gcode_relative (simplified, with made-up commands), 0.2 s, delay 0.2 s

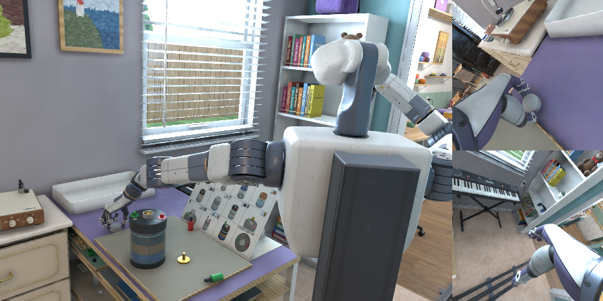R 606 -179 490, 0 0 -100, 100 0 0, 96, tips 15 -12 123, 21 106 124, 4 106 125, -13 107 122, -28 104 102. L 525 710 28, 0 0 -100, 26 -97 0, 39, tips 15 -19 124, 24 -72 125, 6 -72 125, -10 -40 62, -21 -39 56. Camera -760 261 710, 97 2 -26, 4 -100 7

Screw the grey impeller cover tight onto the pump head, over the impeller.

T2 G91 G1 X-21.6 Y-20.2 Z40.4 A0.1 B0.0 C1.6 S23.9
T2 M100 (ring) 0.1 -0.4 -1.5
T2 M100 (little) -0.2 0.3 -1.0
